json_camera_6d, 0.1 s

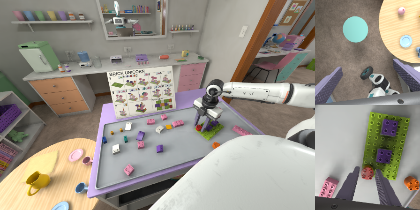R 243 125 621, 0 76 65, 59 53 -62, 40. L -510 422 44, 0 76 65, -7 -65 76, 128. Base. Head -37 40. Camera 531, 0 -76 -65
{"right": {"position": [0.243, 0.125, 0.621], "rotation": [0.811, -0.379, 0.447, 0.586, 0.527, -0.616], "gripper": 0.040}, "left": {"position": [-0.510, 0.422, 0.044], "rotation": [-0.998, 0.045, -0.051, -0.068, -0.647, 0.760], "gripper": 0.128}, "base": [0.000, 0.000, 0.000], "head": [-0.648, 0.701]}

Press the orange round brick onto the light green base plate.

{"right": {"position": [0.245, 0.111, 0.603], "rotation": [0.810, -0.378, 0.447, 0.586, 0.527, -0.616], "gripper": 0.045}, "left": {"position": [-0.510, 0.423, 0.044], "rotation": [-0.998, 0.045, -0.051, -0.068, -0.647, 0.760], "gripper": 0.128}, "base": [0.000, 0.000, 0.000], "head": [-0.646, 0.702]}
